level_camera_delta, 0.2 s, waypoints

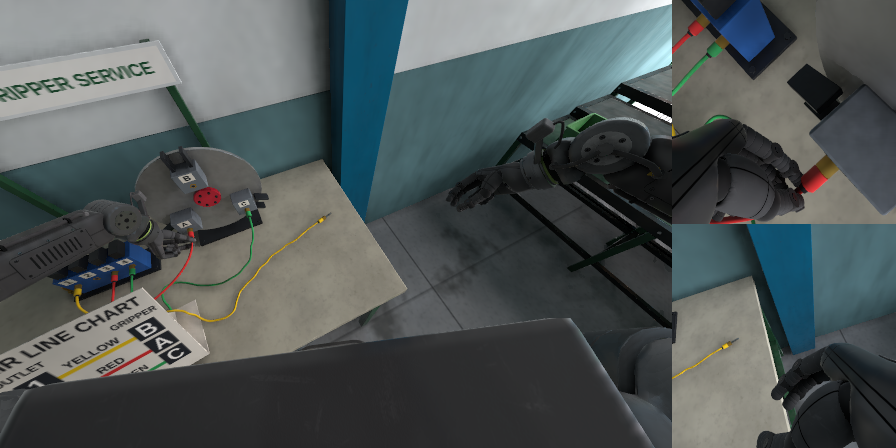R 244 356 276, -68 65 -35, 7 53 84, 27, tips 13 19 104, 20 59 106, 5 59 105, -8 34 55, -18 33 50. L -425 578 305, 61 72 34, 67 -69 27, 0, tips 12 -32 106, 23 -44 105, 5 -44 106, -8 -36 47, -18 -35 43. Base. Camera 702, 0 84 54, 100 0 0

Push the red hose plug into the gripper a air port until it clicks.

R500501502500500500500t500500500i499501499m500500500r500500499l500499500 L503499500501500500500t504466482i493514493m499516490r500501501l501501501 B500500500
